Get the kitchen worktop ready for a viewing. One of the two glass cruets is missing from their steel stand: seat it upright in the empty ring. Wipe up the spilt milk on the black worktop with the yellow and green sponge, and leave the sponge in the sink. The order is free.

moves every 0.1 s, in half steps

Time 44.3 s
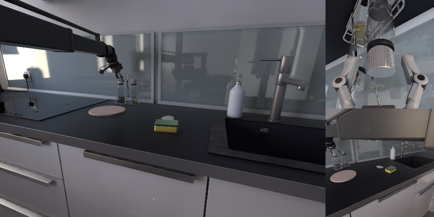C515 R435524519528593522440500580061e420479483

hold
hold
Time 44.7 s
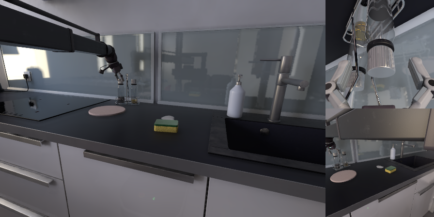C515 R435524519528593522440500580070e420479483

R480502486
R460500467
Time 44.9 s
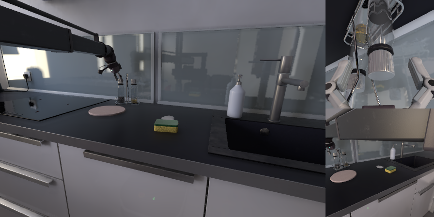C515 R432525517528593522440500580070e419479482

R453498441500504500500
R462498419500508500500
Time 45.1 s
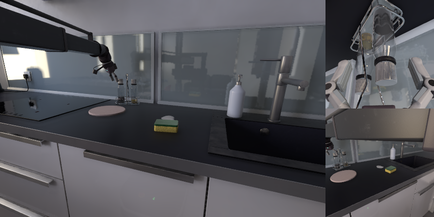C515 R427524509529593521441500581070e414479476

R491500409500512500500
R521500406499516502500
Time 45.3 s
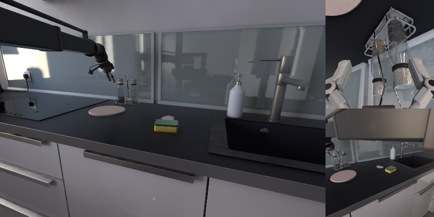C515 R427524499530593520445500584070e412479467

R545502408499518502500
R555500414500520500500
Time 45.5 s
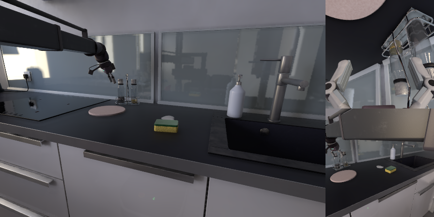C515 R433524489530594518452499588070e415479457

R559500415500520500500
R556500416500518500500
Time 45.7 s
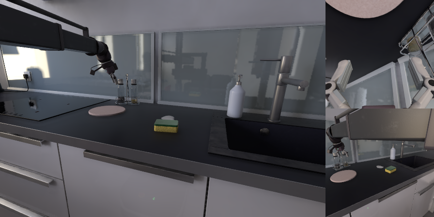C515 R439524479531594515458499591070e421479449

R558500417500518500500
R559500415500520500500
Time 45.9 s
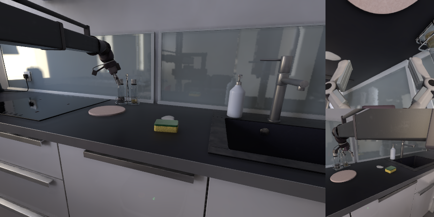C515 R446524470532594513465499594070e426479441

R557500414500520500500
R556500416500520500500
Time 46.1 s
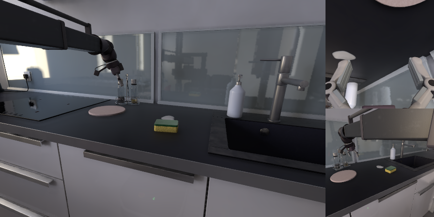C515 R452524461533594511472499596070e431479433

R556500416500520500500
R557500414500520500500
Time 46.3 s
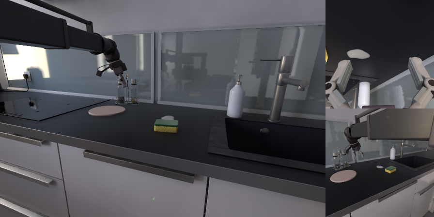C515 R458525451534594509480498598070e436479424

R557500414500518500500
R557500414500518500500
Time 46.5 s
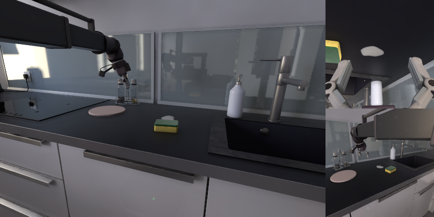C515 R465525441534594506487498599070e441479416

R558500417500520500500
R558500417500520500500
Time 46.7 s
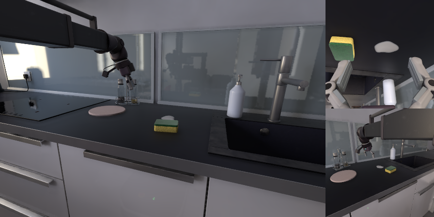C515 R471525432534594504494498600070e447479408

R556500416500518500500
R556500416498518499500
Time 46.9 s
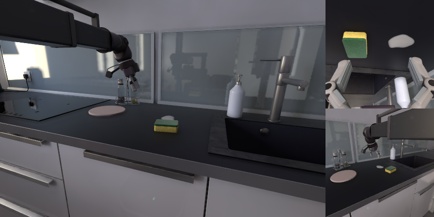C515 R478525423534594502501498600070e452479400

R551500423498518499500
R542500436500516500500
